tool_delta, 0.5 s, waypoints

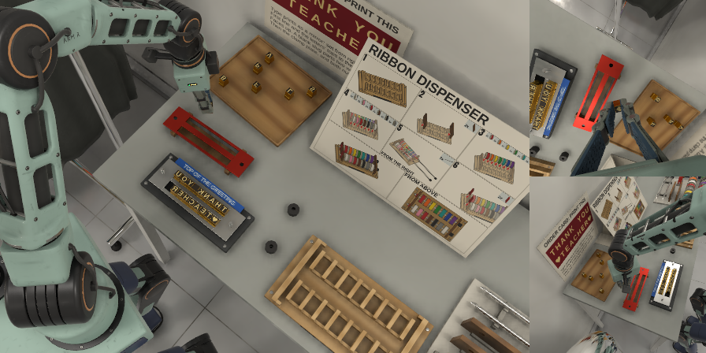R -99 1033 615, 11 99 3, -8 -2 100, 14. Camera 1129, 3 92 39, 100 -3 0

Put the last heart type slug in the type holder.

R574378489511496565494
